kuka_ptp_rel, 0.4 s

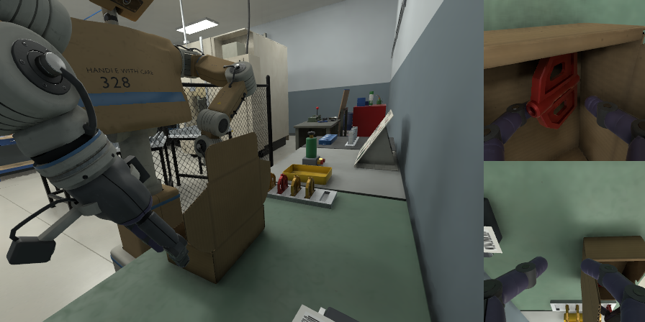R joints 91 21 -120 46 -52 41 -53, 521 -235 191, 0 42 -91, -100 0 0, 34, tips 0 -26 146, 0 25 147. L joints 75 -1 -127 86 -42 -40 -4, 398 48 50, 45 -13 -88, 89 8 45, 43, tips 0 30 146, 0 -30 146. Torso joints 678. Base. Camera 766 -368 377, -60 76 -26, 79 60 -8

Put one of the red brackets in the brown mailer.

R: PTP_REL {A1 0.02, A2 0.07, A3 0.06, A4 0.12, A5 -0.02, A6 -0.08, A7 0.00}
R: GRIP(34.7)
L: PTP_REL {A1 -1.40, A2 0.82, A3 1.44, A4 -5.55, A5 1.01, A6 11.67, A7 -3.63}
L: GRIP(59.8)
L: SET_thumb({thumb_x 0.0, thumb_y -1.3, thumb_z 0.6})
L: SET_index({index_x 0.0, index_y -5.4, index_z -0.4})
